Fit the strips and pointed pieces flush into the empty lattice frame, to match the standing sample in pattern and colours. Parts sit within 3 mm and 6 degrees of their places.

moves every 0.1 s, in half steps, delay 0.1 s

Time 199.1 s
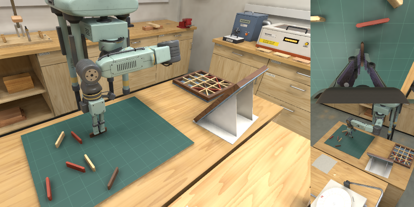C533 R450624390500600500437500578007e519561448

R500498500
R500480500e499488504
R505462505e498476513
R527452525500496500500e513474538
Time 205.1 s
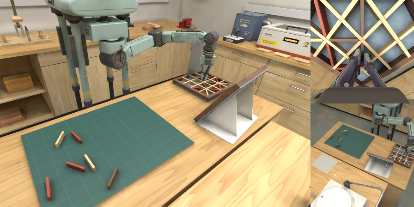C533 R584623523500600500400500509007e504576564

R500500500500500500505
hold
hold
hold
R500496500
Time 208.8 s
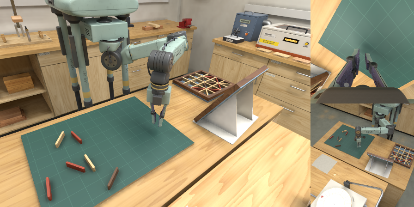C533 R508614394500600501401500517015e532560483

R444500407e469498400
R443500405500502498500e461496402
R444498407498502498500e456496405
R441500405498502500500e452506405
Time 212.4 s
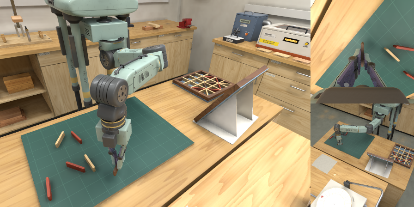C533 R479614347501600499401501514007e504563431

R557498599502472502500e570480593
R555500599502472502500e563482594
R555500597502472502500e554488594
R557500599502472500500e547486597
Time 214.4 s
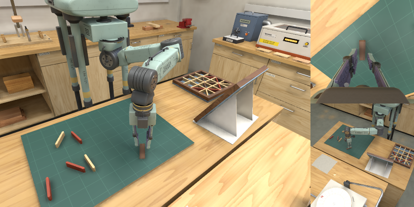C533 R496619369500600501400500494028e523561455

hold
hold
R500508502
R500518502
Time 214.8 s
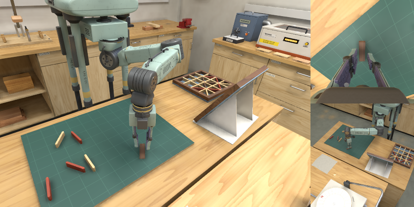C533 R496620369500600500400500494028e523562455

R500524500
R500526500
R500524500
R500520500
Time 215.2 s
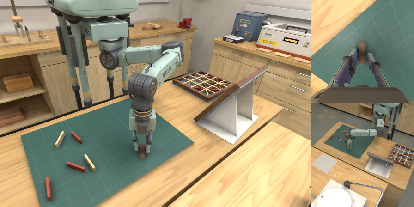C533 R496625369500600500400500494028e524564455

R500512500
R500506500
hold
R500500500500500500484
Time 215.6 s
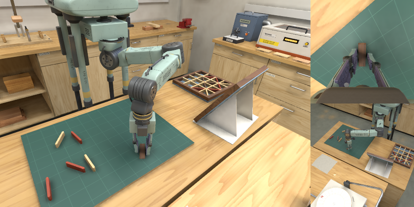C533 R496627369500600500400500494028e525566455

hold
hold
hold
hold
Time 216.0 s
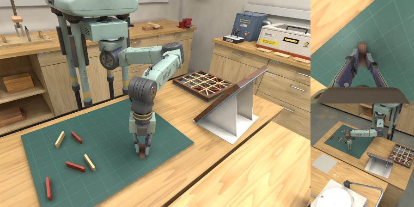C533 R496627369500600500400500494020e525566455

hold
R500498500
R500482502500500500490e496484501
R506466509500496500500
R520460533500486500500
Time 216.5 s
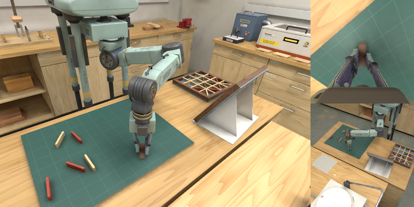C533 R496626369500600500400500494019e524565455

R535464558500476500500
R547476579500470500500e526474583
R553488588502466500500e525478591
R554496592502464500500e522484596
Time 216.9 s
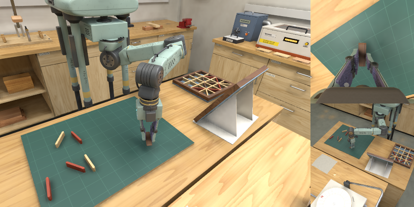C533 R503618382500600499403500476019e529558472

R554500590502464502500e518492596
R553502588502464502500e518510594
R554504590502464500500e518528594
R550512582502468500500e511522590
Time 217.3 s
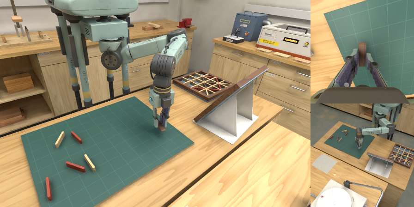C533 R513618399500600500411500454019e532558488

R545520575502470500500e505516579
R527528544500482500500e503514546
R512534518500492500500e502512520
R503524504e502510500
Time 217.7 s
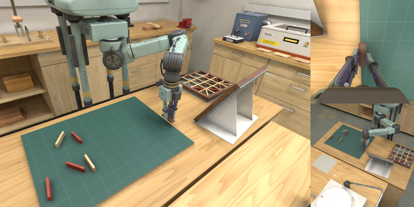C533 R522622414500600500422500438019e533563504

R500508500e501506496
Re500500498
hold
hold
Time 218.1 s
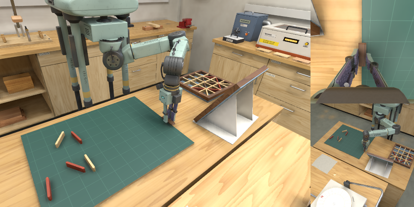C533 R522625414500600500422500437019e534564504

R502504500
R502508500
R500510500
R500508500
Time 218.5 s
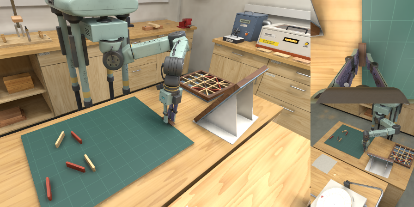C533 R522626414500600500422500437019e534564504

R500504500
R500502500500500500515
hold
hold
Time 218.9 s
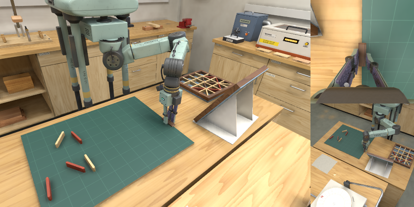C533 R522627414500600500422500437019e534565504

hold
hold
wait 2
R502500502
R507500505
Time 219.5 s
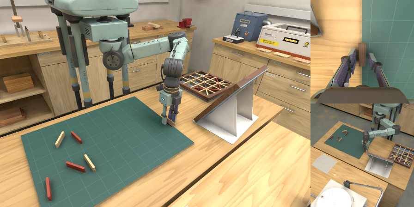C533 R522627414500600500422500437034e534565504

R507500505
R505500505
R505500503
hold
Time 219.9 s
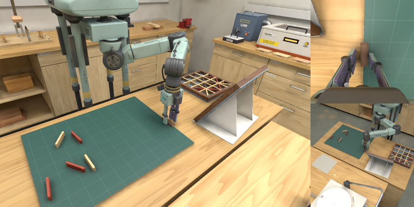C533 R523627415500600500422500437034e534565505

R502500502
hold
R502500502
R502500502
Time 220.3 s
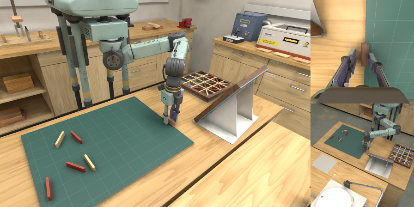C533 R524627416500600500422500437034e534565506

R502500502
R502500502
hold
hold
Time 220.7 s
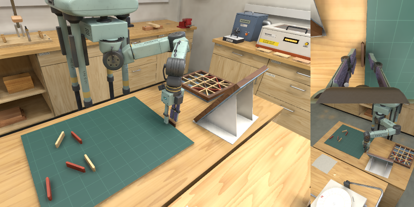C533 R524627416500600500422500437034e534565506

hold
R500500500500500500496
R498500500
hold
hold
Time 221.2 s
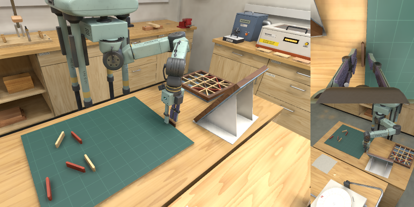C533 R524627416500600500422500437030e534565506

R500500498500500500495
hold
hold
hold
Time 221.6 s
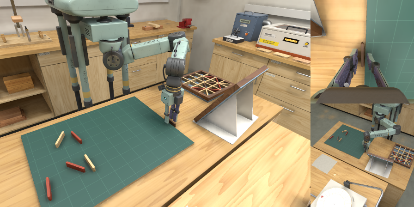C533 R524627416500600500422500437025e534565506

R500500500500500500495
hold
hold
hold
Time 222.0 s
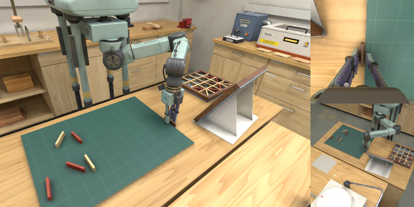C533 R524627416500600500422500437020e534565506

R500500500500500500496
hold
R500500500500500500495
hold
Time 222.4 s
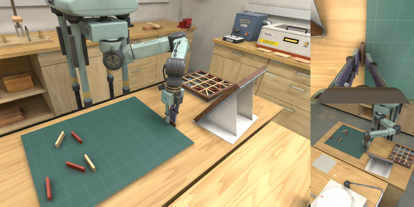C533 R524627416500600500422500437013e534565506

R500500500500500500487
hold
hold
hold
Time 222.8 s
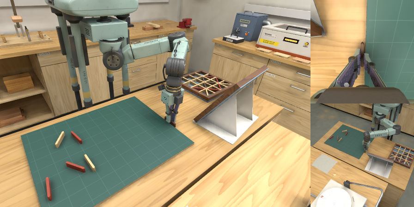C533 R524627416500600500422500437008e534565506

hold
hold
R500482500
R501462504
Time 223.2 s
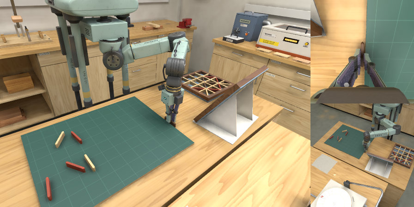C533 R524627416500600500422500437007e534565506

R510446519500496500500e490472520
R520440539500490500500e485468539
R533454565500484502500e482478565
R543476586502480502500
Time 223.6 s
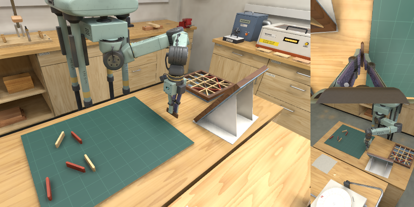C533 R528615423500600500427500432007e531560514

R549494597502478500500
R548500595500478500500e472506589
R548500593500476500500e467504584
R548500593502478500500e466506578
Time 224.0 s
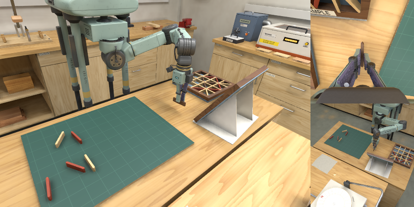C533 R537614441500600499437500422007e526561529

R548500595502478500500e463508572
R551500596502476500500e460508571
R548500593500478500500e461510562
R548500595500478500500e458506559
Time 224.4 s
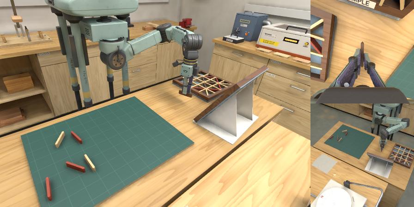C533 R547614461500600500451500413007e518562545

R548500595502478500500e459506553
R549500597502476500500e462506546
R549500597502476500500e465510541
R548500595500478500500e466508537
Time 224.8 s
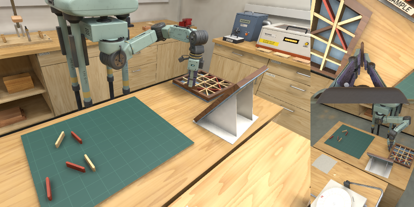C533 R557614481500600500466500406007e510564556

R548502595500478500500e467502531
R548502593502478500500
R545504589502478500500
R542508580502480498500
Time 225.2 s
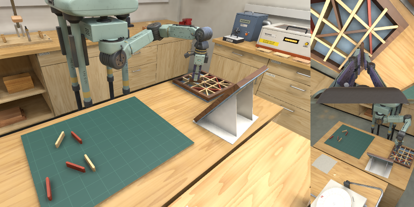C533 R568614504499600500484500401007e502566564

R530516560502486498500
R519520535502492500500
R509514515e496500503
R503506504
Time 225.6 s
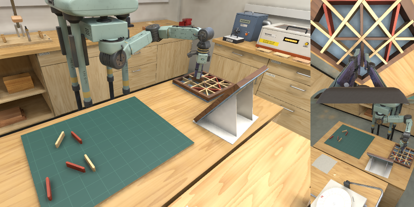C533 R572617513500600500491500400007e500569566

hold
hold
hold
R498504500498500498500
R496508499
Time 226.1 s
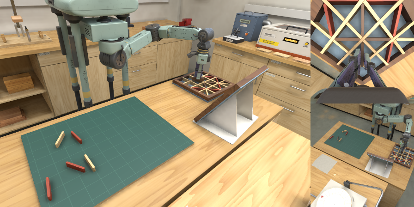C533 R572618513500600500491500400007e500568566

R498510498
R500510500
R500510500
R500510500
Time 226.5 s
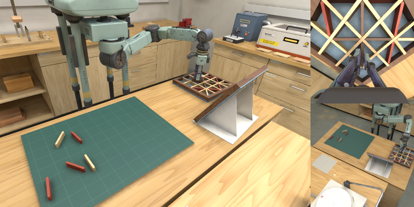C533 R572620513501600500491500400007e499570567

R500510498
R500510498
R500510498
R500510500
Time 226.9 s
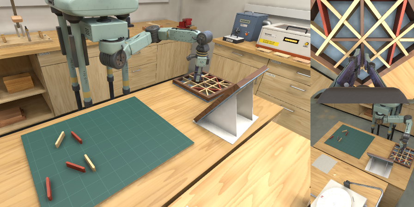C533 R572622512501600500491500400007e500571567

R500510500
R500510500
hold
R500500500
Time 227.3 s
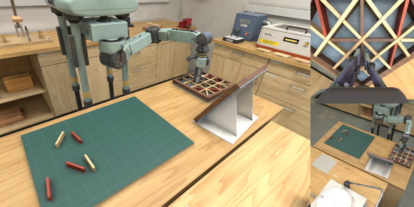C533 R572623512500600500491500400007e500572567

hold
hold
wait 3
R500500500500500500510
R500500500500500500505
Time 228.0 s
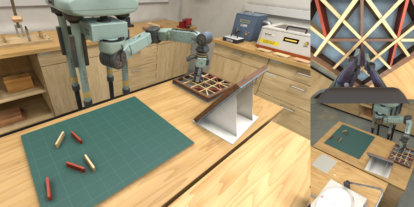C533 R572623512501600500491500400007e500572567

hold
hold
R500500500
R500496500
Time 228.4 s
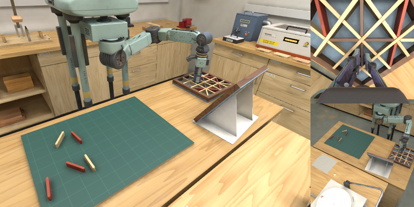C533 R572623512501600500491500400012e500572567

R500492500
R500484500
R497478496500500500503
R488472488
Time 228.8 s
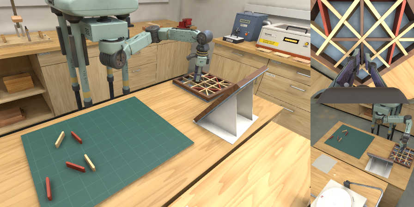C533 R572620512501600500491500400012e500571567

R473472475500502500500
R449476455500506500500e490480502
R431484438500510500500e494482499
R422492429500510500500e496486499
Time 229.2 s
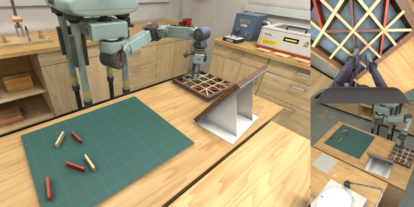C533 R564615505501600500488500401015e499568567

R417498426500510500500e501490496
R419500426500510502500e507490493
R419500426498510502500e512488488
R419502426498512502500e517488483
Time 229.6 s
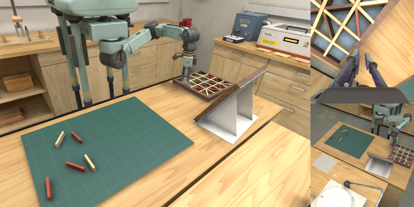C533 R547614490501600501481501402015e499565566

R416500424498512502500e522486477
R419500426500510502500e529484470
R416500424500510500500e533480461
R419500426498510500500e535478457
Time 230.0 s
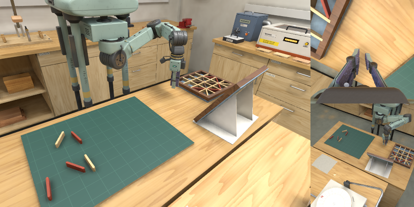C533 R530614474501600501473501404015e503561561

R416500424498510502500e539476448
R416500424498510502500e543476437
R416502422498512502500e559500426
R418500424498512502500e563508415
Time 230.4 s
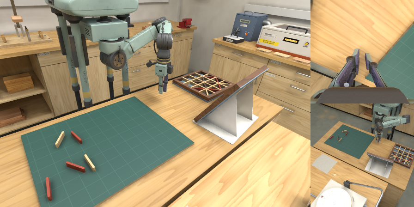C533 R512615458501600501466501406015e511556550

R419500426498510502500e559506401
R416500424500510500500e558506389
R419500426500510500500e548498385
R416500424498512502500e543508372
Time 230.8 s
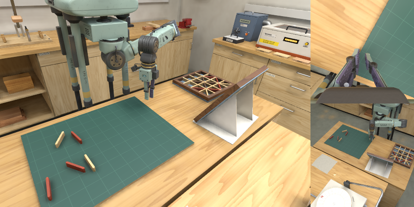C533 R495615442501600501459501409015e524556530

R416500424498512502500e532506368
R419500426498510500500e519506366
R419500426498510500500e508512360
R416500424498510502500
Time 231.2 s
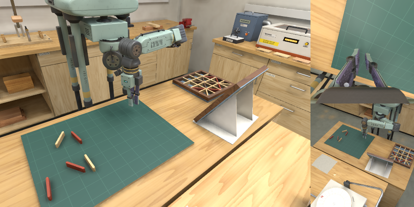C533 R478615426501600501452501412015e531556502

R416500424498510502500
R419500426498510500500e472496375
R418500424498510500500e467518370
R421500425498510500500
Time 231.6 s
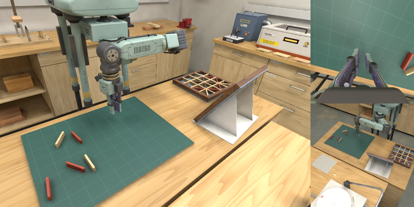C533 R461615410501600500445501416015e528556473

R419500426500512500500
R419500426498512500500
R419502426498510502500
R423504429498510502500e436500419
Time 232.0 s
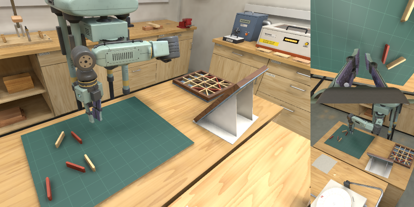C533 R443615394501600501439501421015e518558449

R433508437498508500500e440502432
R451514454498506500500e457504453
R473516475498504500500
R490508488
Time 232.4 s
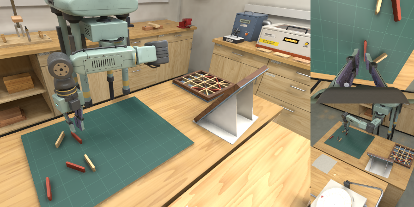C533 R431617383501600501435501424015e506559434

hold
R502500500
hold
hold
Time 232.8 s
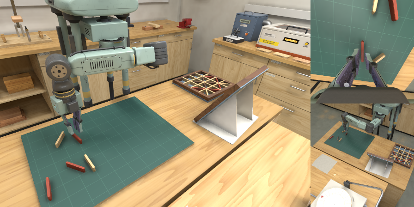C533 R430618382501600500434501425015e505559432

R500514500
R498526498
R498530498
R500524500
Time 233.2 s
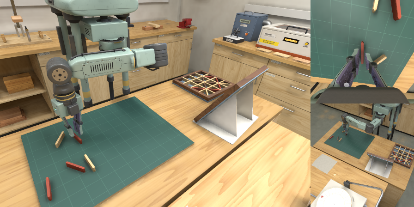C533 R430621382500600500434501425015e505560432

R500516502
hold
R500502500
R500500500500500500485
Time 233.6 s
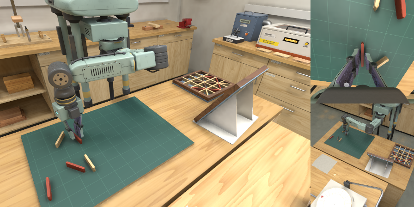C533 R430624382501600500434501425015e505562431

hold
hold
hold
hold
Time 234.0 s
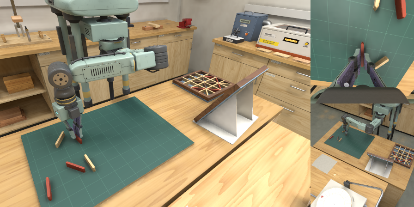C533 R430624382501600500434501425008e505562431

hold
R500498500
R500480500
R505460503
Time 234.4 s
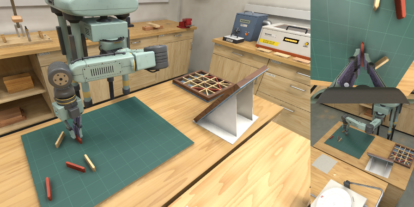C533 R430624382501600500434501425007e505562431

R527450523500506500500e522476532
R552456547500512500500e545478557
R573470566500514502500e565492577
R581488572502516500500e569506583
